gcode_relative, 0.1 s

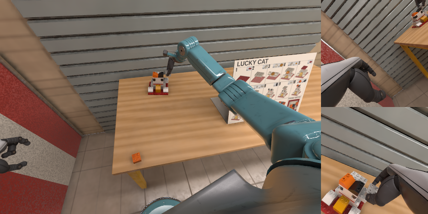R 717 -334 118, 12 27 -96, 90 -43 -1, 15, tips 15 25 125, 15 67 125, 6 44 63. L 495 321 113, 33 -7 -94, -92 19 -34, 32, tips 16 -15 124, 15 -79 126, 6 -44 74. Base. Head -25 49. Camera 177 -33 509, 59 -28 -76, -42 -91 0

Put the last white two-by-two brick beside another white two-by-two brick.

T1 G91 G1 X0.2 Y-0.2 Z-0.4 A0.0 B0.0 C0.0 S0.0
T2 G91 G1 X0.0 Y0.0 Z0.0 A0.0 B0.0 C0.0 S31.8
